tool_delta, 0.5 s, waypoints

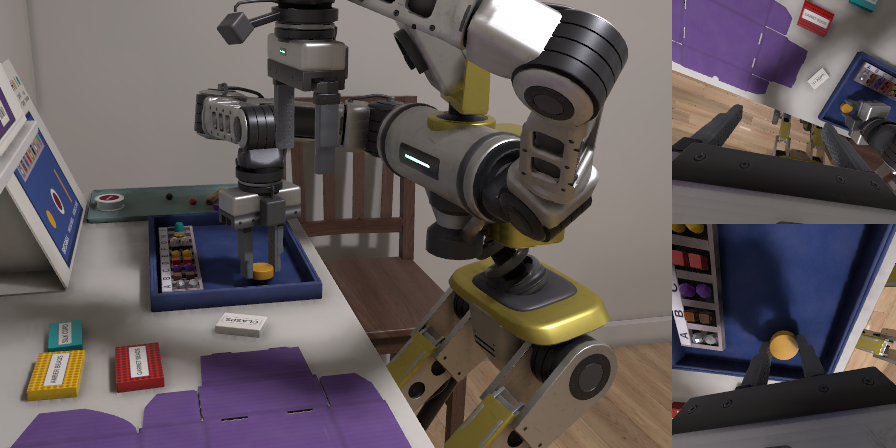R -102 425 1029, 0 100 0, 81 0 58, 36. L -31 193 810, 0 100 0, -40 0 92, 110. Base. Camera 456, 1 33 95, 100 -2 0

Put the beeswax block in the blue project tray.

R501500509500500500464 L500500500 B500500500
